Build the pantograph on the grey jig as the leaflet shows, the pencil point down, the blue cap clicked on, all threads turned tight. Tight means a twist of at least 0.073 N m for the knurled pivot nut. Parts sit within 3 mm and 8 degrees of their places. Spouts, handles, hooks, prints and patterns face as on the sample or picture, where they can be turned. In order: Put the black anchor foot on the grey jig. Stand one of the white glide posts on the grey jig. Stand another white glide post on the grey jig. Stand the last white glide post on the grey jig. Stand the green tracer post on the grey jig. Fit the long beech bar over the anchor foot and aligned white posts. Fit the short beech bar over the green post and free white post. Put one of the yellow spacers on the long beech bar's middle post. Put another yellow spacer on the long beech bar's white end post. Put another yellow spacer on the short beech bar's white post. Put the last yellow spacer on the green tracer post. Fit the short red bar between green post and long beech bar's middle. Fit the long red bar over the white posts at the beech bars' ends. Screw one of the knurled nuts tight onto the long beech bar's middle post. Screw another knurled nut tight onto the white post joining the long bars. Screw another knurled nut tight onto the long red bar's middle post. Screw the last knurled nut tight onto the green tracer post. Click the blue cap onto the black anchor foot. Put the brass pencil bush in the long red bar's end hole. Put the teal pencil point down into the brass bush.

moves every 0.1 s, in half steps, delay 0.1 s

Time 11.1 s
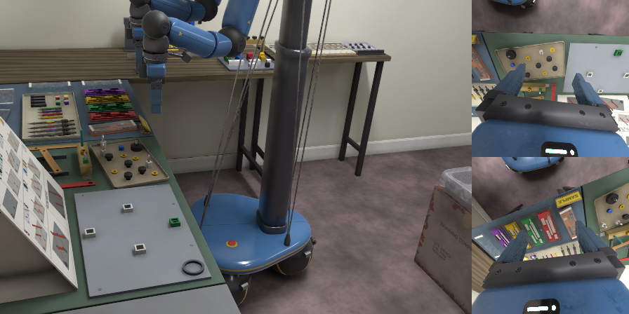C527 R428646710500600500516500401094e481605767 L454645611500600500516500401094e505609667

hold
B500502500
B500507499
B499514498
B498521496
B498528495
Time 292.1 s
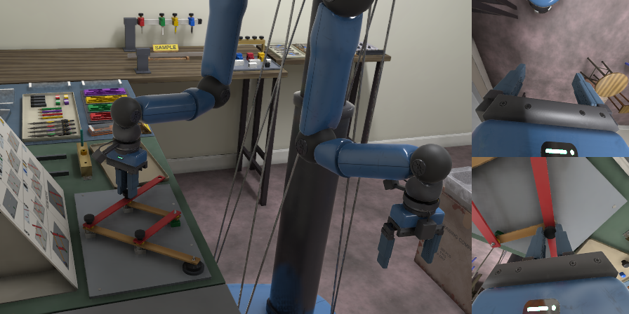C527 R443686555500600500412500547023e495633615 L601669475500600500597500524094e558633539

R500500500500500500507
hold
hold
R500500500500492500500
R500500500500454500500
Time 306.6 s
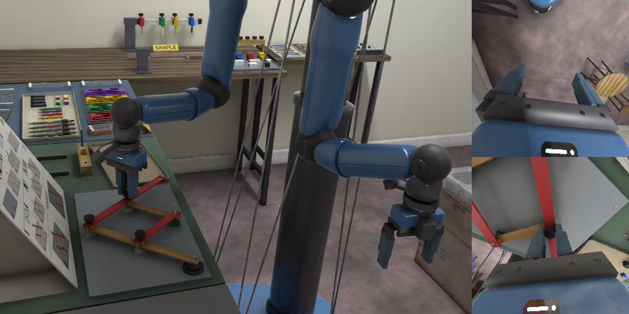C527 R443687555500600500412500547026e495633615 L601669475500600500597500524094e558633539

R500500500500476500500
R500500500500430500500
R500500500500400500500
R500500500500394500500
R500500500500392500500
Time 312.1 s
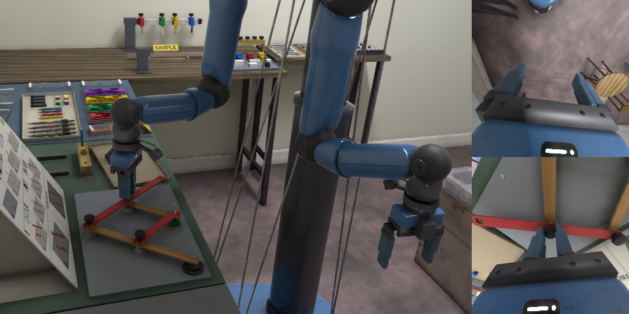C527 R443687555500600500468500405023e495633615 L601669475500600500597500524094e558633539

R500500500500608500500
R500500500500608500500
R500500500500608500500
R500500500500610500500
R502500501499610502500
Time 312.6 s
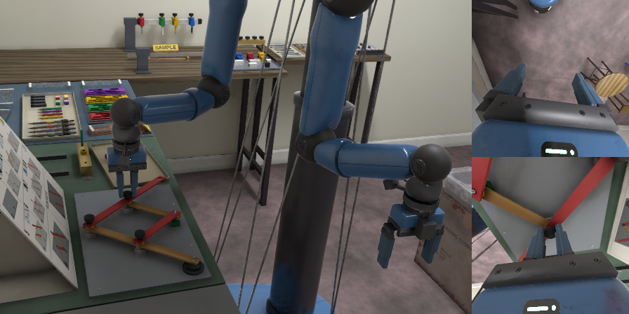C527 R443687555500600500402500480023e494633615 L601669475500600500597500524094e558633539

R502500501499600502500
R500500500500562500500
R500500500500524500500
R502500501500506500500
hold
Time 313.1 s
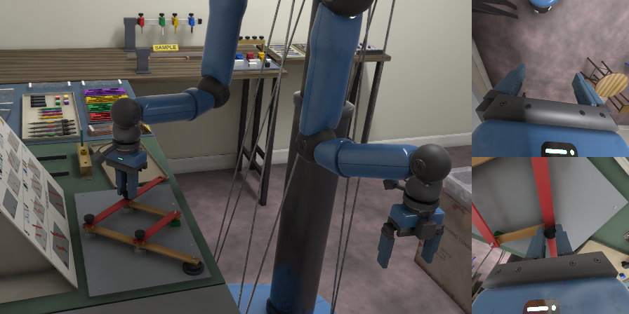C527 R443687555500600500412500547024e495633615 L601669475500600500597500524094e558633539

R502500501500502500510
R502500501500502500507
hold
hold
hold
hold
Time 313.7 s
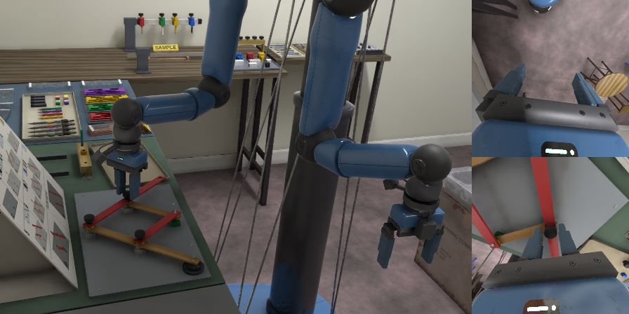C527 R443687555500600500412500548031e495633615 L601669475500600500597500524094e558633539

R498500499500492500500
R498500499500454500500
R500498500500416500500
R500498500500400500500
R500500500500396500500
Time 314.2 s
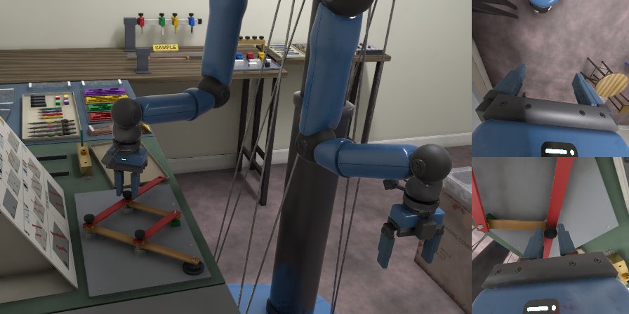C527 R443687555500600500400500506030e495633615 L601669475500600500597500524094e558633539

R500500500500396500500
R500500500501396498500
R500500500501394498500
R500498500500394500500
R500500500500396500500
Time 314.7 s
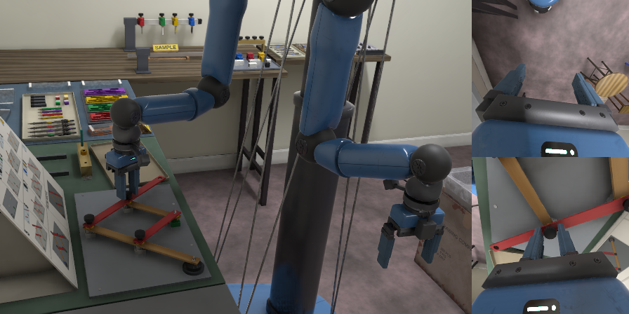C527 R443687555500600500442500419030e494633615 L601669475500600500597500524094e558633539

R500500500500396500500
R500498500500396500500
R502500501500404500500
R500500500500440500500
R500500500500480500500
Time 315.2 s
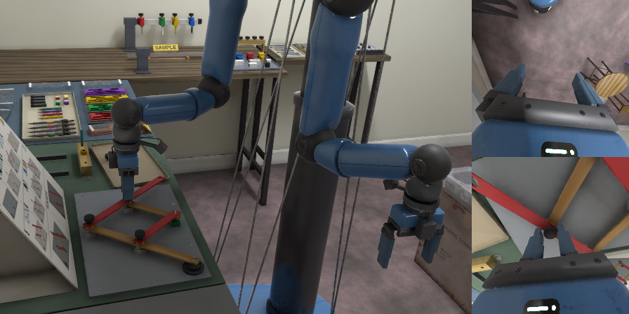C527 R443687555500600500531500405030e495633615 L601669475500600500597500524094e558633539

hold
R500500500500500500500
hold
R500498500500508500483
R500498500500544500500
R500500500500584500500
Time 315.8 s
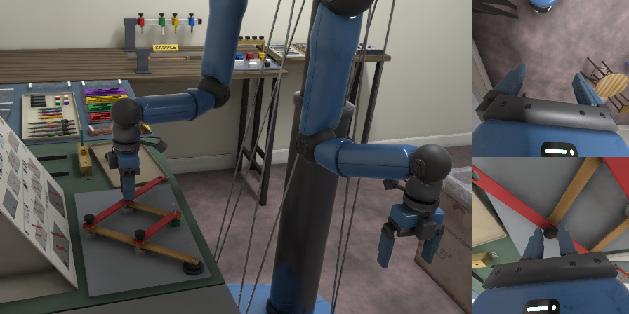C527 R443687554500600500528500404030e495633615 L601669475500600500597500524094e558633539

R500500500500600500500
R500500500500602500500
R500500500500604500500
R500500500500604500500
R500500500500604500500
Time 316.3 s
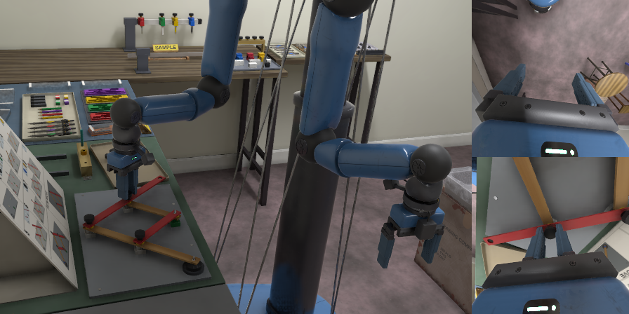C527 R443687554500600500438500422024e494633615 L601669475500600500597500524094e558633539

R500500500500606500500
R500500500500606500500
R500500500499606502500
R501500503499606502500
R501500503500598500500
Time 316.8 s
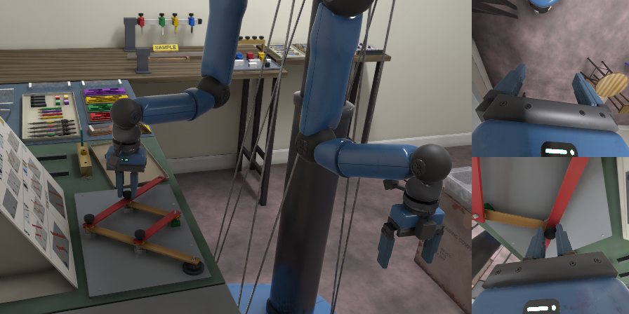C527 R443687554500600500400500510024e495633615 L601669475500600500597500524094e558633539

R502500501501560498500
R501500498500522500500
hold
hold
R500500500500502500510
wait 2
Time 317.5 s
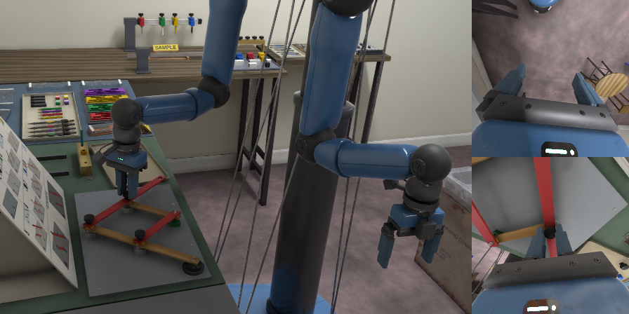C527 R443687555500600500410500545023e495633615 L601669475500600500597500524094e558633539

hold
hold
hold
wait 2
R500488500500500500503
R499474502500498500500
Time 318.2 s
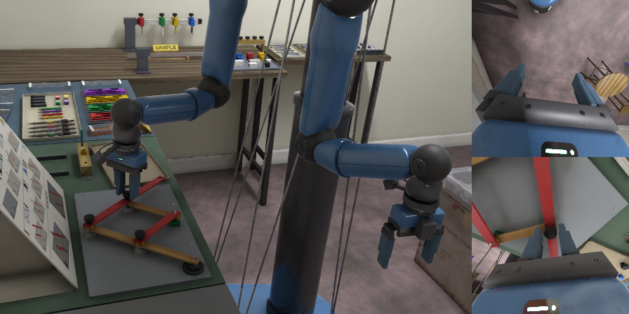C527 R443687555500600500411500545033e495633615 L601669475500600500597500524094e558633539

R497466510500492500500
R494466519500486500500
R492476525500476500500
R489488528500468500500
R487496534501464498500
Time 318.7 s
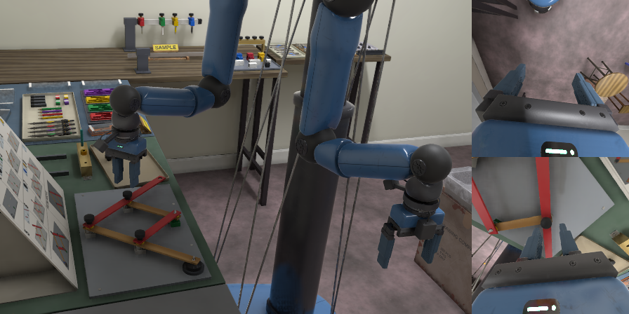C527 R441679558500600500406500535036e495633616 L601669475500600500597500524094e558633539

R486500536501464498500
R486502536500464500500
R486504537499462502500
R488504538500462500500
R488504536502464501500
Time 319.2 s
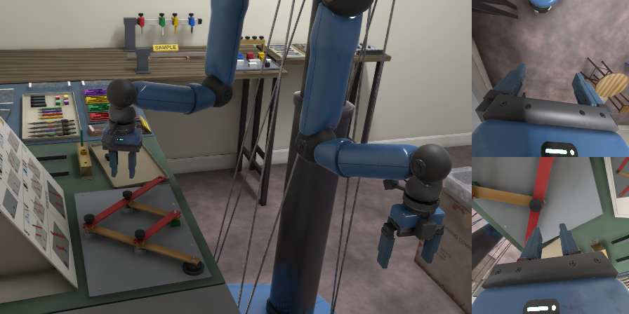C527 R438679568500600499400500500036e497633620 L601669475500600500597500524094e558633539

R487504536502464501500
R486504536500464500500
R486506536500464500500
R486506536500462500500
R486504537500462500500
